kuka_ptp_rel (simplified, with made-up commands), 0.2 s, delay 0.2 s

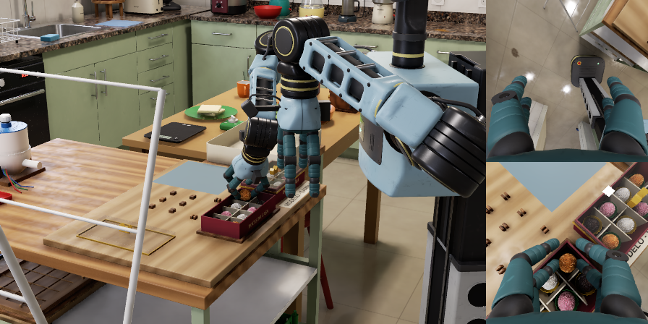R joints 101 48 -124 132 -115 99 70, 360 -275 72, 15 -55 -82, -96 -27 0, 22, tips 18 -18 131, 19 20 131, -19 21 131, -19 -19 131. L joints 149 79 -113 132 -58 108 -34, 302 279 313, 0 0 -100, 0 -100 0, 112, tips 19 66 131, 19 -66 131, -19 -66 131, -19 66 131. Torso joints 733. Base. Camera 447 1339 708, -5 -94 -33, -100 5 0

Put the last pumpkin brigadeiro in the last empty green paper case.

R: GRIP(27.7)
R: SET_thumb({thumb_x 0.0, thumb_y -3.0, thumb_z 0.0})
R: SET_index({index_x 0.0, index_y 2.2, index_z 0.1})
R: SET_middle({middle_x 0.0, middle_y 3.6, middle_z 0.2})
R: SET_ring({ring_x 0.0, ring_y -2.0, ring_z 0.2})
